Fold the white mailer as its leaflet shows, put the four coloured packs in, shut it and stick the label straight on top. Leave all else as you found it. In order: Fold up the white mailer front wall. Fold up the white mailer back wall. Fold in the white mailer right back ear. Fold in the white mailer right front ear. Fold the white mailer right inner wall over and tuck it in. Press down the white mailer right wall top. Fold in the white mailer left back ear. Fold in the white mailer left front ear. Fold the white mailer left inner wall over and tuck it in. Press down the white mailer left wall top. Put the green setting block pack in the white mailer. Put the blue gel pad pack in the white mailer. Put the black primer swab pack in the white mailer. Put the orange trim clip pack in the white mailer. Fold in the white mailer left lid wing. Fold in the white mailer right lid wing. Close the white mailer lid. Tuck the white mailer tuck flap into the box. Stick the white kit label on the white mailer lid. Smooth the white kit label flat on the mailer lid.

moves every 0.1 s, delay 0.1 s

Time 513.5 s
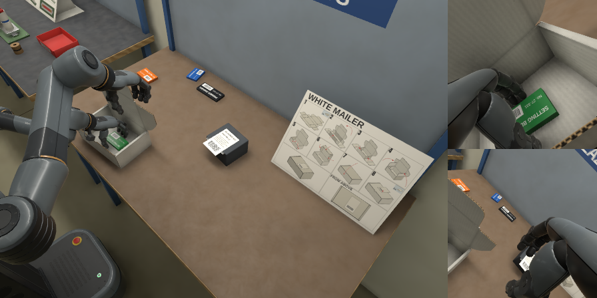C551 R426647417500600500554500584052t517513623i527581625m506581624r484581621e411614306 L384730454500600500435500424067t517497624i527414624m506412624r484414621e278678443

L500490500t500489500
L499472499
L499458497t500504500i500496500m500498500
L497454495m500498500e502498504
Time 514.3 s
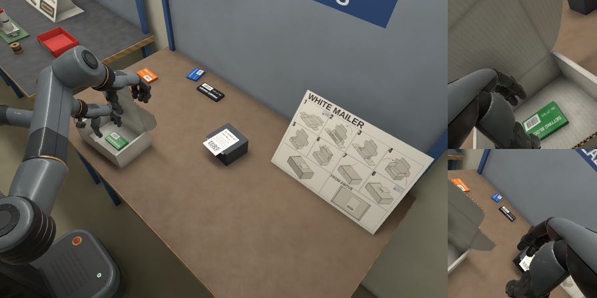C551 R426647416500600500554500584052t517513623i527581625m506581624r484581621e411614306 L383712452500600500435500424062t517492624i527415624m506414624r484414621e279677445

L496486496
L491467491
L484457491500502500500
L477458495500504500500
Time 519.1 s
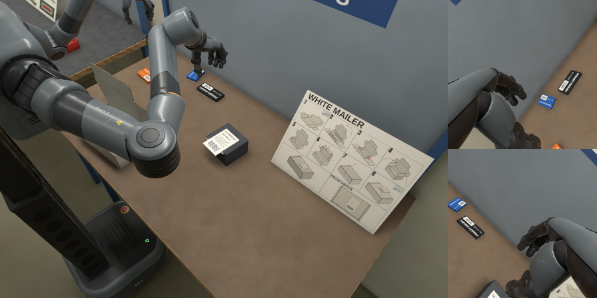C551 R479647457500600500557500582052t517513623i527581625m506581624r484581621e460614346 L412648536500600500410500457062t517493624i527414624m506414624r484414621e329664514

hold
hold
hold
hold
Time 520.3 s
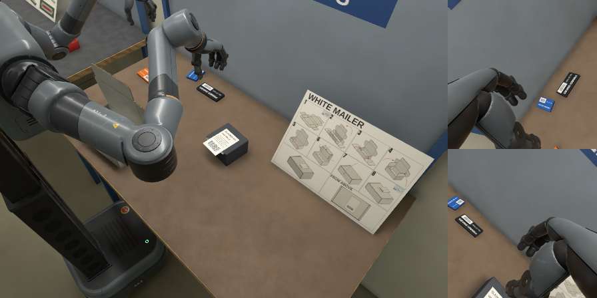C551 R480647455500600500558500582052t517513623i527581625m506581624r484581621e459614345 L415650535500600500408500460062t517493624i527414624m506414624r484415621e330664514

L526542514500510499500t500495500i499505500m500505500r500505500
L525541514501510499500t500496500i499505500m500505500r500505500
L525541513501509499500t500496500i500505500m500505500r500505500
L524540513501509499500t500496500i500505500m500505500r500505500
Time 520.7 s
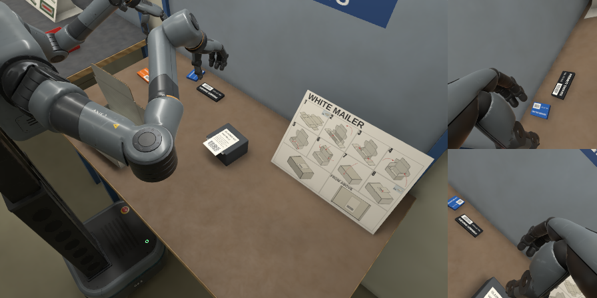C551 R480647455500600500558500582052t517513623i527581625m506581624r484581621e459614345 L426668541501600500403501474052t517488624i527420624m506419625r485421621e330665512

L525540513501510499500t500496500i500505500m500505500r500505500
L525541513500510499500t500496500i500505500m500505500r500505500
L525541514500509499500t500494500i500504500m500505500r500505500
L525540514501509498500t500496500i500504500m500505500r500504500
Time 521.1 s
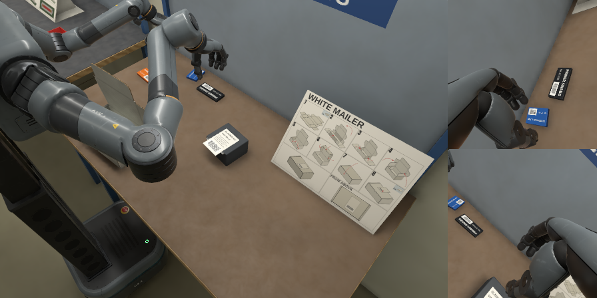C551 R480647455500600500558500582052t517513623i527581625m506581624r484581621e459614345 L436685547501600500401501488041t517483624i526426624m506425625r485427621e335665513

L525540514501509498500t500494500i500504500m500505500r500505500
L525540513501509499500i500504500m500505500r500504500
L523537513501509499500t500496500i500504500m500505500
L515523508501506499500t500495500i500503500
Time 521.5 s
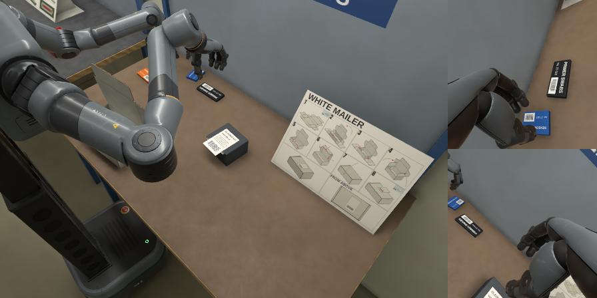C551 R480647455500600500558500582052t517513623i527581625m506581624r484581621e459614345 L447702552503600499400503501029t517477624i526431624m506431625r486433621e345661514

L505508504t500497500i500501500m500501500
Lt500493498i500503499m500502499
Lt500499500i500501500m500501500
Lt500497499i500502500m500501500
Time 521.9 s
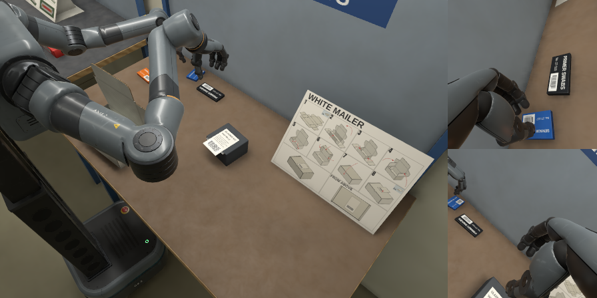C551 R480647455500600500558500582052t517513623i527581625m506581624r484581621e459614345 L451708555503600500400503507021t517472623i525434624m506435624r486434621e350659514

Lt500494499i500503500m500502500
L503507501t500501500i500499500m500499500
L506519503
L508528504
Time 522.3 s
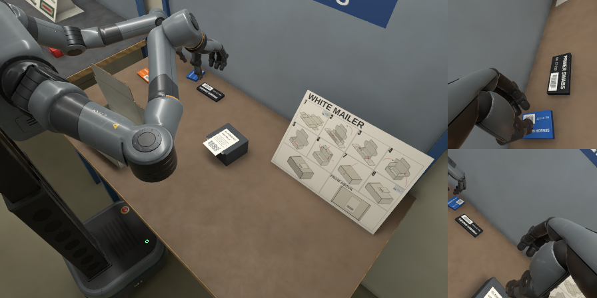C551 R480647455500600500558500582052t517513623i527581625m506581624r484581621e459614345 L451709555503600500400503507015t517467622i525437624m506436624r486434621e350659514

L509530505t500502501
L508527504
L505523503
L502518502501500500500
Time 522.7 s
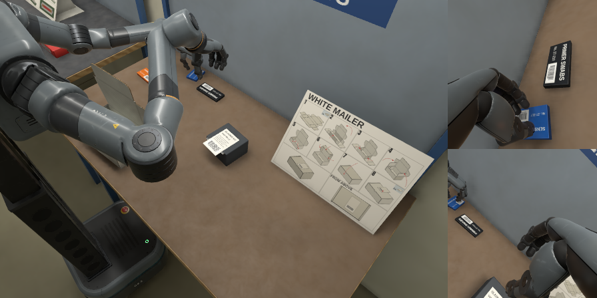C551 R480647455500600500558500582052t517513623i527581625m506581624r484581621e459614345 L455721556503600499400503507021t517472624i525434624m506434624r486434621e359656512

L500514500
L494510497
L487505491
L479503487
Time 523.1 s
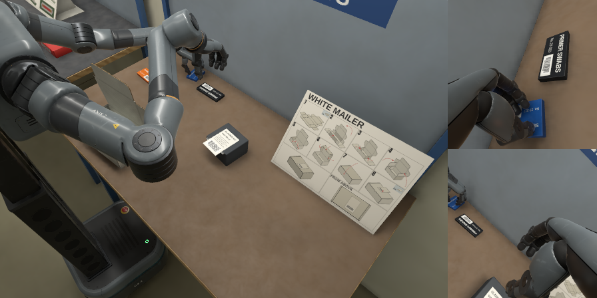C551 R480647455500600500558500582052t517513623i527581625m506581624r484581621e459614345 L455728556504600500400504507020t517471624i525434624m506434624r486434621e361655511

L476503485t500502500
L476503485499500500500t500503500
L477502485t500501500
L478501485
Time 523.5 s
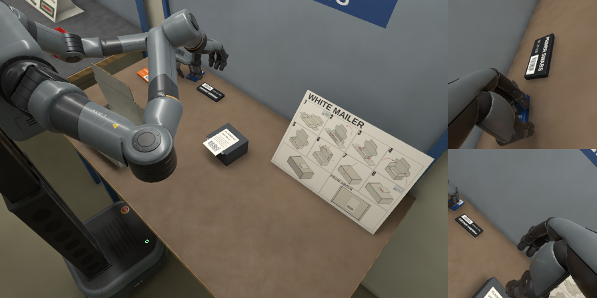C551 R480647455500600500558500582052t517513623i527581625m506581624r484581621e459614345 L446728551504600500400504507021t517472623i525434624m506434624r486434621e347664509

L478501486
L478500486
L477501486
L482500490
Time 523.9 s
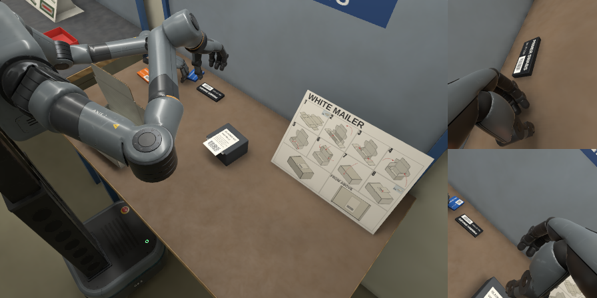C551 R480647455500600500558500582052t517513623i527581625m506581624r484581621e459614345 L437728545503600500400503507021t517472623i525434624m506434624r486434621e335670506

L492500495
hold
hold
hold
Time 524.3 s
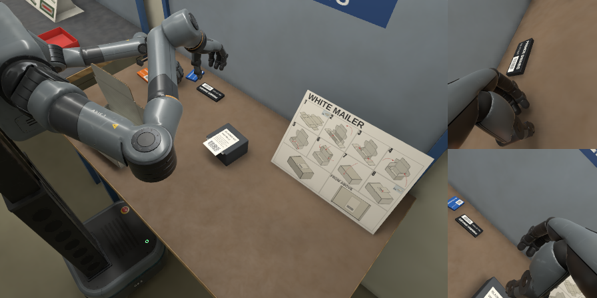C551 R479647455500600500558500582052t517513623i527581625m506581624r484581621e459614345 L432728542503600500400503506021t517472623i525434624m506434624r486434621e330671504

hold
L509492506
L519485513
L525486516
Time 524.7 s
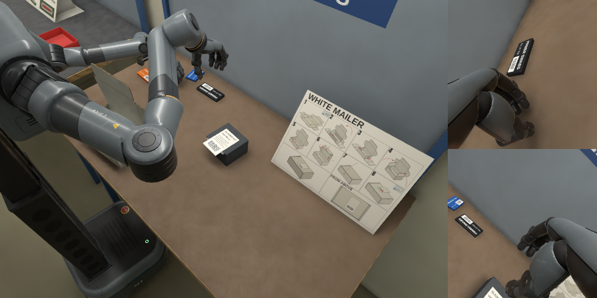C551 R479647455500600500558500582052t517513623i527581625m506581624r484581621e459614345 L434727543503600500400503507021t517472623i525434624m506434624r486434621e332671505

L527492517
L528496517
L527498518
L526500518
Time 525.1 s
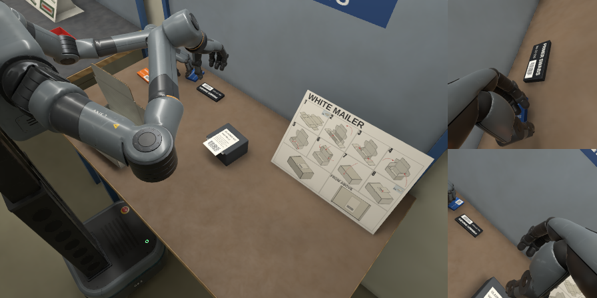C551 R480647455500600500558500582052t517513623i527581625m506581624r484581621e459614345 L445723550503600499400503507021t517472623i525434624m506434624r486434621e345664510

L525501517
L517505511
L508509505
L501512502
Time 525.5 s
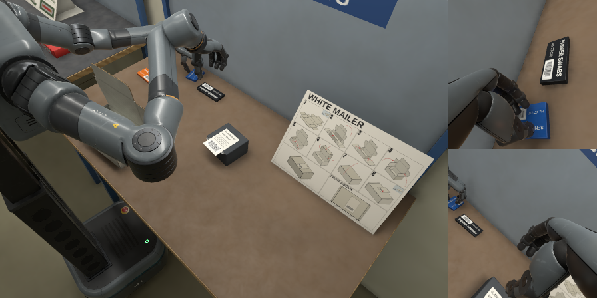C551 R480647455500600500558500582052t517513623i527581625m506581624r484581621e459614345 L455724556503600499400503507021t517472623i525434624m506434624r486434621e360655511

L499511501
L499507500501500500500
hold
hold
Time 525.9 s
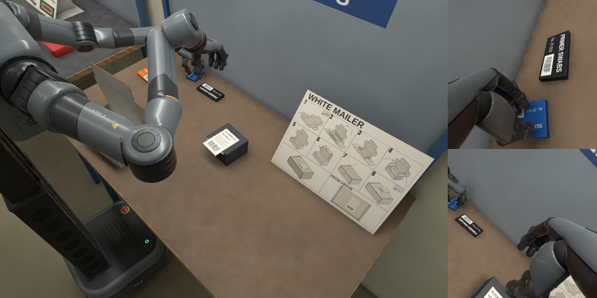C551 R479646455500600500558500582052t517513623i527581625m506581624r484581621e459614345 L456728557504600500400504507021t517472623i525434624m506434624r486434621e364653511

hold
L495505497
L490506494
L485506490
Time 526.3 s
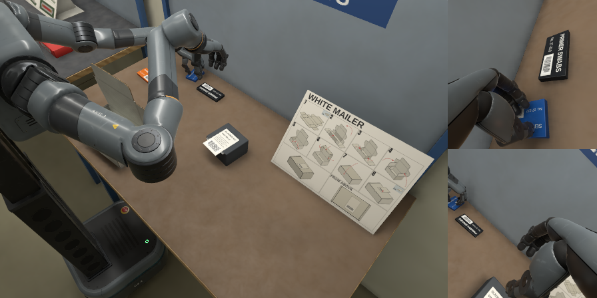C551 R480647455500600500558500582052t517513623i527581625m506581624r484581621e459614345 L456728557503600500400503507021t517472623i525434624m506434624r486434621e363654511

L481505488t502503501
L479505487
L479505487t502506502
L479505487499500500500t500503501
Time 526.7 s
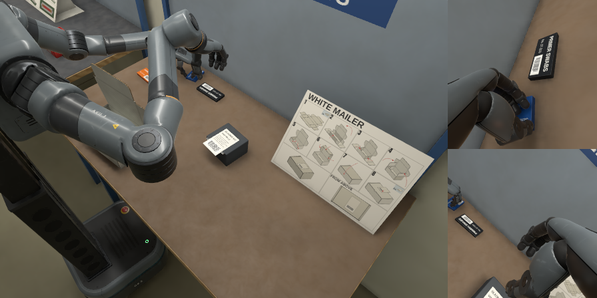C551 R480647455500600500558500582052t517513623i527581625m506581624r484581621e459614345 L449728552504600501400503507020t517470623i525434624m506434624r486434621e351662509

L480504487t499500500
L479504487m500500501
L479504487
L480501487
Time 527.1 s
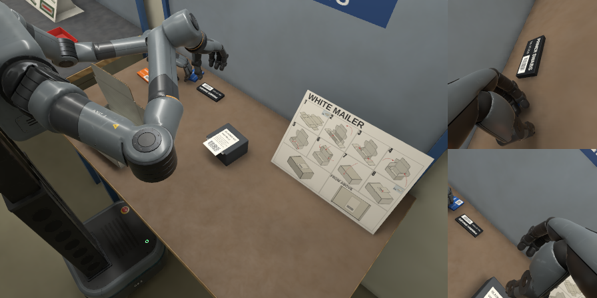C551 R480647455500600500558500582052t517513623i527581625m506581624r484581621e459614345 L441729547504600500400504507022t517473624i525434624m506434624r486434621e340668507

L482500489
L489500493
L496500497
hold
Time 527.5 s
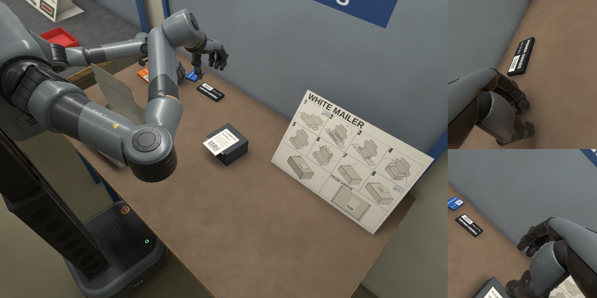C551 R480647455500600500558500582052t517513623i527581625m506581624r484581621e459614345 L434729543504600500400504507022t516472624i525434624m506434625r486434621e332671504

hold
L500490500t500504500i500496501m500495500r500496500
L500480500t500503500i500498501m500497500r500498500
L501477500500501500500t500507500i501493500m500493500r499493500
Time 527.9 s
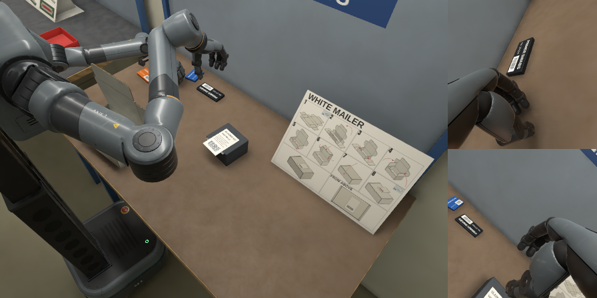C551 R480647455500600500558500582052t517513623i527581625m506581624r484581621e459614345 L434728543503600500400503507023t516473624i525433625m506433625r486433621e331671505

L502479501500502500500t500501500i500499500m500499500r500499500
L504481502499504501500t500506500i501494500m500495500r499494500
L506483503500505501500t500501500i500499500m500499500r500499500
L508484504500507501500t500506500i501494500m500494500r499494500
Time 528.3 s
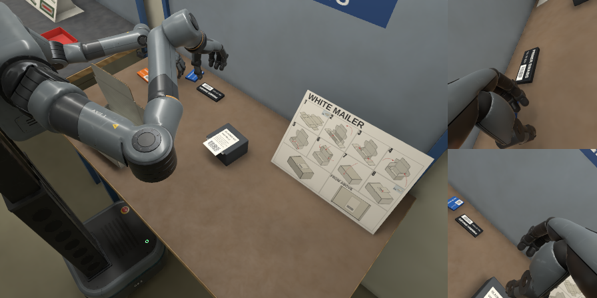C551 R480647455500600500558500582052t517513623i527581625m506581624r484581621e459614345 L434718543503600500401503510033t516478624i526428625m506428625r485428621e331669507

L508485504500508501500t500501500i500499500m500499500r500499500
L508485504500508501500t500506500i501494500m500494500r499494500
L509486503500508501500t500501500i500499500m500499500r500499500
L509486503500508502500t501506500i501494500m500494500r499494500
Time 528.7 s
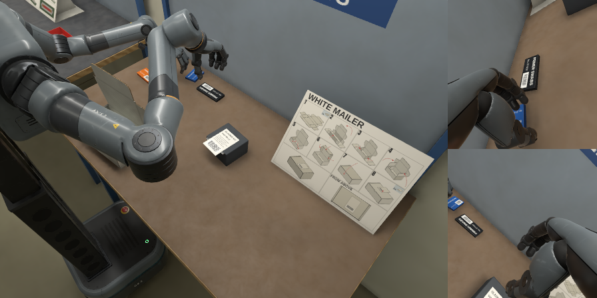C551 R480647455500600500558500582052t517513623i527581625m506581624r484581621e459614345 L438712544502600500402502521042t516482624i526424625m506424625r485423621e336665512

L508486503500507502500t501510500i501490500m500490500r499490500
L505491502500504501500t500515500i501485500m500485500r499485500
L502497501t500513500
hold
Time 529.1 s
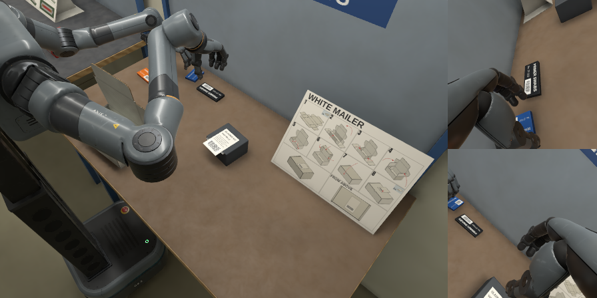C551 R480647455500600500558500582052t517513623i527581625m506581624r484581621e459614345 L441707546500600500405500530065t517493624i527412625m506412625r484412621e341661515

hold
hold
L499500501 B500500499
R501500499 L498500502 B500500497
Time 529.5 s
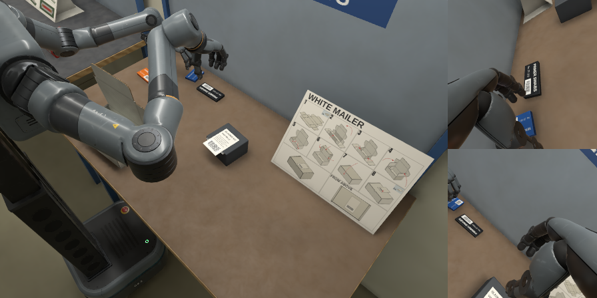C551 R480647455500600500558500582052t517513623i527581625m506581624r484581621e459614345 L441707546500600500405500530078t517501624i528407625m506407625r483406621e341661515

R501500497500501500500 L497500502 B500500494
R501500495 L497500502 B500500491
R501499493500501500500 L496500502500499500500 B500500488
R501500493500501500500 L494500504500498500500 B500500487
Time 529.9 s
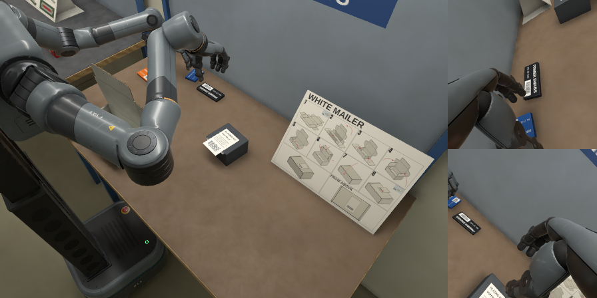C551 R481647452500600500560500580052t517513623i527581625m506581624r484581621e458613342 L442707545500600500405500532078t517501624i528407625m506407625r483406621e342661515

R501500495500501500500 L491500506500498500500 B500500485
R501500497 L488500508500498500500 B500500484
R501500497500501500500 L487500509500497500500 B500500482
R500500496 L486500511500497500500 B500500481
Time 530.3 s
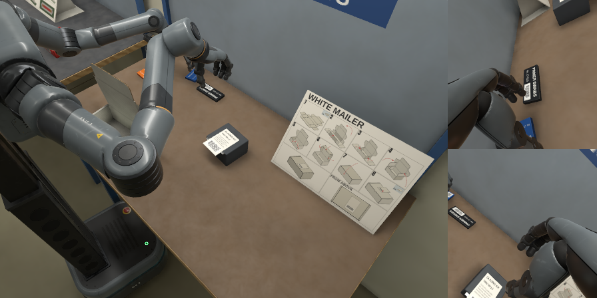C551 R483647443500600500565500576052t517513623i527581625m506581624r484581621e453612336 L444707543500600500406500533078t517501624i528407625m506407625r483406621e343661516

R500500496500501500500 L484500512500497500500 B500500479
R501500496 L483499512500496500500 B500500478
R501499497 L482500513500496500500 B500500477
R500499497 L481500514500496500500 B500500476
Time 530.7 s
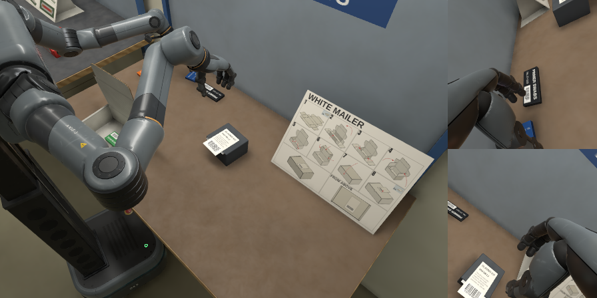C551 R485647433500600500570500571052t517513623i527581625m506581624r484581621e447610328 L446707542500600500406500534078t517501624i528407625m506407625r483406621e344662517

R500500498500501500500 L480500515500496500500 B500500476
L479501516500495500500 B500500476
L479500516500495500500 B500500476
L479500516500496500500e484503499 B500500476
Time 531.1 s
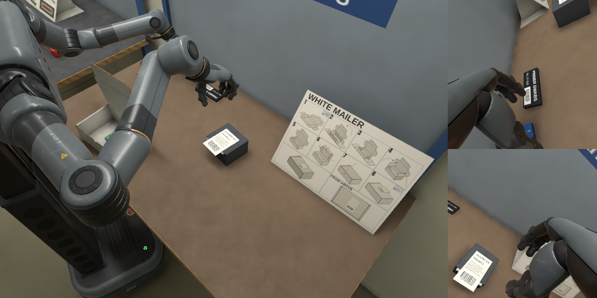C551 R486647422500600500576500565052t517513623i527581625m506581624r484581621e441610320 L447707542500600500406500534078t517501624i528407625m506407625r483406621e344663518

L479500516500496500500 B500500476
L479501515500495500500 B500500477
R499500501 L480500515500495500500 B500500479
R499500502500499500500 L480500516500496500500 B500500480
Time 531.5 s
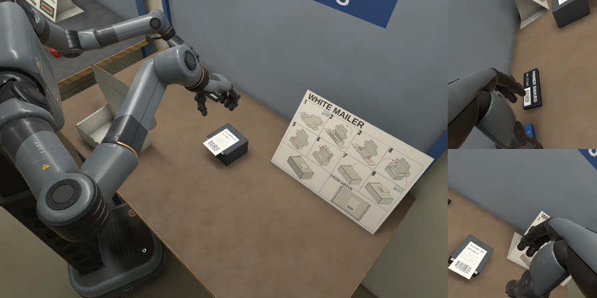C551 R487647412500600500580500560052t517513623i527581625m506581624r484581621e434610314 L447707541500600500406500535078t517501624i528407625m506407625r483406621e344664518

R500500503 L480500516500496500500 B500500481
R500500503 L481501514499496501500 B500500482
R500500503 L483500513500496501500 B500500484
R500499504500499500500 L485500512500497500500 B500500486
